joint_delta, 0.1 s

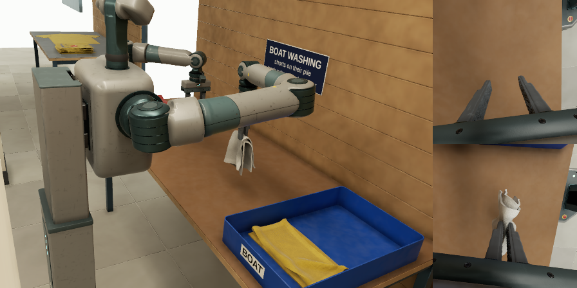R joints 98 9 -92 94 -83 89 0, 557 64 1049, 0 -1 -100, -100 8 0, 9. L joints 97 70 -96 111 92 -89 -48, 529 437 1010, 0 0 -100, -100 -2 0, 59. Torso joints 741. Base. Camera -241 -1088 1611, 47 79 -40, 87 -48 8

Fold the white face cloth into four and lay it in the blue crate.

R502535501509492499470496 L500500500500500500501500 B500500500
